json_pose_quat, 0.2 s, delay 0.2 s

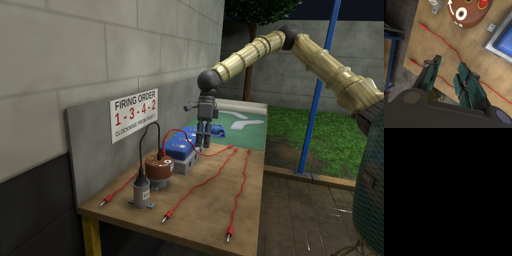R 675 -198 195, 0 28 -96, 3 -96 -28, 40. Camera 597 643 520, 14 -94 -31, -99 -16 5
{"arm": {"position": [0.675, -0.198, 0.195], "rotation": [0.141, -0.990, -0.015, 0.000], "gripper": 0.040}}

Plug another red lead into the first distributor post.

{"arm": {"position": [0.652, -0.144, 0.171], "rotation": [0.206, -0.966, 0.141, 0.068]}}
